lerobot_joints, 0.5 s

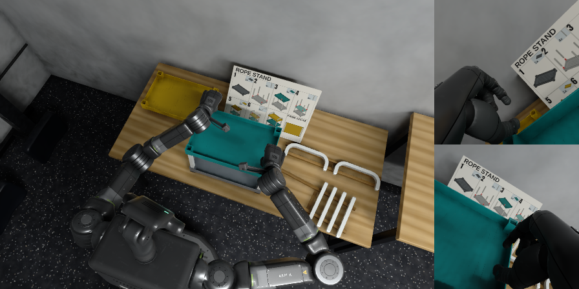R joints 95 68 -70 123 58 -68 62, 539 -248 322, 24 16 -96, 97 -3 24, 16, tips 15 25 124, 15 69 125, 6 43 73, -10 41 64, -21 40 58. L joints 77 2 -44 79 5 -83 36, 705 12 315, 40 9 -91, -92 9 -39, 12, tips 15 -28 124, 15 -66 125, 6 -43 72, -10 -41 64, -22 -39 59. Torso joints 166. Base. Camera 53 -228 1437, 39 14 -91, 33 -94 0
{"right_j1.pos": 95.5, "right_j2.pos": 67.6, "right_j3.pos": -70.2, "right_j4.pos": 122.6, "right_j5.pos": 58.0, "right_j6.pos": -68.1, "right_j7.pos": 62.0, "right_grip.pos": 17, "right_thumb_x.pos": 14.9, "right_thumb_y.pos": 25.1, "right_thumb_z.pos": 124.4, "right_index_x.pos": 15.3, "right_index_y.pos": 68.9, "right_index_z.pos": 125.4, "right_middle_x.pos": 6.2, "right_middle_y.pos": 43.0, "right_middle_z.pos": 72.6, "right_ring_x.pos": -9.7, "right_ring_y.pos": 40.7, "right_ring_z.pos": 64.2, "right_little_x.pos": -21.5, "right_little_y.pos": 39.5, "right_little_z.pos": 58.0, "left_j1.pos": 77.2, "left_j2.pos": 2.4, "left_j3.pos": -44.4, "left_j4.pos": 79.4, "left_j5.pos": 5.3, "left_j6.pos": -82.7, "left_j7.pos": 36.1, "left_grip.pos": 12, "left_thumb_x.pos": 15.2, "left_thumb_y.pos": -27.6, "left_thumb_z.pos": 124.4, "left_index_x.pos": 15.3, "left_index_y.pos": -66.4, "left_index_z.pos": 125.1, "left_middle_x.pos": 6.4, "left_middle_y.pos": -42.7, "left_middle_z.pos": 72.5, "left_ring_x.pos": -9.8, "left_ring_y.pos": -40.9, "left_ring_z.pos": 64.4, "left_little_x.pos": -21.5, "left_little_y.pos": -39.0, "left_little_z.pos": 58.7, "t1.pos": 166.5, "forward.pos": 0.0, "left.pos": 0.0, "turn_left.pos": 0.0}

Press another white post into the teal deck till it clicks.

{"right_j1.pos": 79.5, "right_j2.pos": 75.4, "right_j3.pos": -71.4, "right_j4.pos": 110.3, "right_j5.pos": 23.9, "right_j6.pos": -29.5, "right_j7.pos": 57.8, "right_grip.pos": 17, "right_thumb_x.pos": 14.9, "right_thumb_y.pos": 24.5, "right_thumb_z.pos": 124.2, "right_index_x.pos": 15.2, "right_index_y.pos": 68.8, "right_index_z.pos": 125.1, "right_middle_x.pos": 6.0, "right_middle_y.pos": 44.0, "right_middle_z.pos": 74.0, "right_ring_x.pos": -9.7, "right_ring_y.pos": 40.6, "right_ring_z.pos": 65.1, "right_little_x.pos": -21.2, "right_little_y.pos": 39.5, "right_little_z.pos": 58.8, "left_j1.pos": 77.3, "left_j2.pos": 14.2, "left_j3.pos": -36.7, "left_j4.pos": 80.6, "left_j5.pos": 28.8, "left_j6.pos": -74.6, "left_j7.pos": 14.7, "left_grip.pos": 12, "left_thumb_x.pos": 15.2, "left_thumb_y.pos": -27.3, "left_thumb_z.pos": 124.2, "left_index_x.pos": 15.1, "left_index_y.pos": -66.4, "left_index_z.pos": 125.0, "left_middle_x.pos": 6.4, "left_middle_y.pos": -42.9, "left_middle_z.pos": 73.3, "left_ring_x.pos": -9.8, "left_ring_y.pos": -39.8, "left_ring_z.pos": 65.7, "left_little_x.pos": -21.4, "left_little_y.pos": -39.1, "left_little_z.pos": 59.8, "t1.pos": 166.9, "forward.pos": 0.0, "left.pos": 0.0, "turn_left.pos": 0.0}
